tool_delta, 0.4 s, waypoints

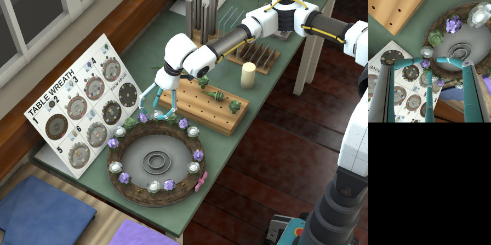R -113 1317 1090, -34 94 -4, -15 -10 -98, 46, tips 0 -29 198, 25 15 199, -25 14 199. Base. Camera 2229, 0 78 62, 100 1 0

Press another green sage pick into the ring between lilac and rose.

R643428434483513489503t500498500i501500500m498501501 B500500500
